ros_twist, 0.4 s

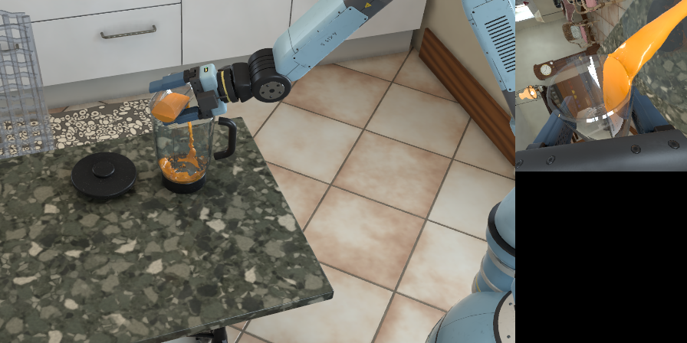R 558 681 1011, 25 92 -31, -18 -27 -95, 70. Camera -641 964 1971, 68 -28 -68, -34 -94 6

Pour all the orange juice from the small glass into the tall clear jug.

twist: {linear: {x: 0.027, y: -0.009, z: 0.007}, angular: {x: 0.22, y: 0.55, z: -0.17}}
gripper: {position: 0.061}
